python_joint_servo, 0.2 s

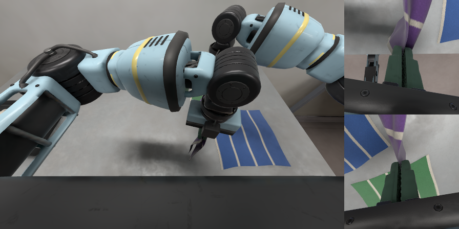R joints 118 30 -86 87 92 -95 -107, 551 -148 982, -1 0 -100, 26 97 0, 2. L joints 116 -3 -83 103 92 -98 91, 337 -92 982, 0 1 -100, -26 -97 -1, 3. Torso joints 416. Base. Head 0 55. Camera 181 0 1312, 57 0 -82, 0 -100 0
right.servo_j([2.061, 0.521, -1.509, 1.526, 1.611, -1.658, -1.874])
right.gripper.move(0.002)
left.servo_j([2.017, -0.046, -1.444, 1.806, 1.597, -1.706, 1.592])
left.gripper.move(0.003)
torso.move(0.416)
base.move(0.000, 0.000, 0.000)
head.move(-0.001, 0.960)

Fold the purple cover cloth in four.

right.servo_j([2.054, 0.528, -1.502, 1.571, 1.608, -1.661, -1.976])
right.gripper.move(0.003)
left.servo_j([2.017, -0.131, -1.450, 1.773, 1.594, -1.701, 1.784])
head.move(0.000, 0.959)
